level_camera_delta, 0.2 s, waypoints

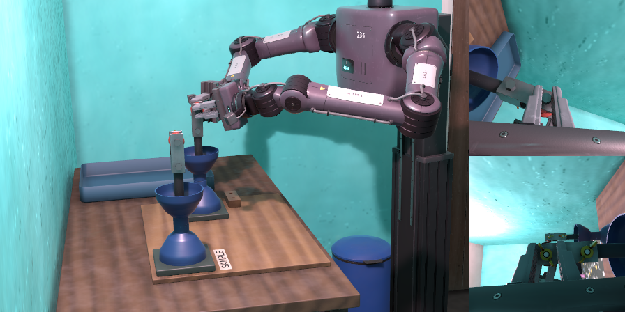R -115 385 1941, -41 -2 -91, -5 100 0, 25. L -104 383 1877, -84 21 50, -26 -96 -4, 12. Base. Camera 683, -1 26 97, 100 3 0

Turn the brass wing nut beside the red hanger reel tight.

R500499500500500499475 L501500500500500501488 B500500500
